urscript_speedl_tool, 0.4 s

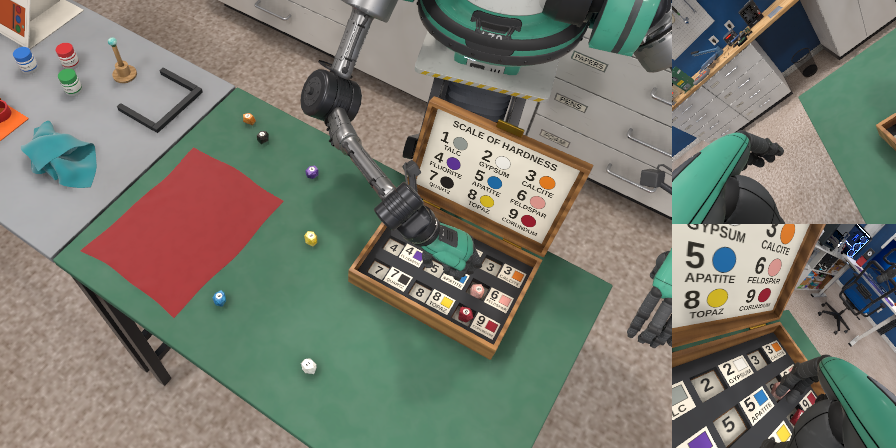R 208 1033 575, 0 100 -1, 99 0 -11, 46, tips 15 16 125, 24 77 125, 6 77 125, -10 40 66, -21 39 59. L 486 889 427, -1 100 -1, 49 1 87, 96, tips 15 12 123, 21 -106 124, 4 -106 125, -13 -107 122, -28 -104 102. Base. Camera 1122, 0 84 54, 100 0 0

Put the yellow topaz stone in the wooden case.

speedl(in_tool([0.056, -0.225, -0.001, 0.00, 0.00, 0.00]), a=5) # right
rq_move(132) # right
set_thumb([0.000, 0.000, 0.000]) # right
set_index([0.000, 0.000, 0.000]) # right
set_middle([0.000, 0.000, 0.000]) # right
set_ring([0.000, 0.000, 0.000]) # right
set_little([0.000, 0.000, 0.000]) # right
speedl(in_tool([0.000, 0.000, 0.000, 0.00, 0.00, 0.00]), a=5) # left
rq_move(0) # left
set_thumb([0.000, 0.000, 0.000]) # left
set_index([0.000, 0.000, 0.000]) # left
set_middle([0.000, 0.000, 0.000]) # left
set_ring([0.000, 0.000, 0.000]) # left
set_little([0.000, 0.000, 0.000]) # left
set_base([0.000, 0.000, 0.000])
